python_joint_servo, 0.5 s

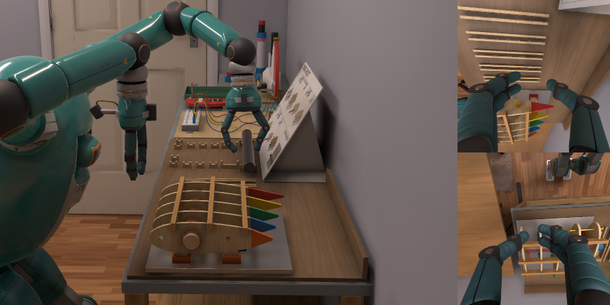R joints 131 111 -74 137 122 -98 -32, 316 -306 201, 0 0 -100, 0 100 0, 15, tips 0 -17 146, 12 15 147, -12 15 146. L joints 142 55 -106 92 -59 66 58, 544 59 145, 5 -19 -98, 100 1 5, 41, tips 0 30 146, 12 -29 146, -12 -29 147. Torso joints 376. Base. Camera 504 -1585 628, 0 96 -29, 100 0 1
right.servo_j([2.285, 1.935, -1.297, 2.390, 2.121, -1.718, -0.564])
right.gripper.move(0.015)
right.move_thumb(0.000, -0.017, 0.146)
right.move_index(0.012, 0.015, 0.147)
right.move_middle(-0.012, 0.015, 0.146)
left.servo_j([2.477, 0.961, -1.849, 1.614, -1.022, 1.148, 1.011])
left.gripper.move(0.041)
left.move_thumb(0.000, 0.030, 0.146)
left.move_index(0.012, -0.029, 0.146)
left.move_middle(-0.012, -0.029, 0.147)
torso.move(0.376)
base.move(0.000, 0.000, 0.000)

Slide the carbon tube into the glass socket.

right.servo_j([2.285, 1.934, -1.297, 2.391, 2.120, -1.718, -0.563])
right.move_thumb(0.000, -0.017, 0.145)
right.move_index(0.012, 0.015, 0.146)
right.move_middle(-0.012, 0.014, 0.146)
left.servo_j([2.471, 1.263, -1.892, 1.754, -1.124, 1.172, 0.876])
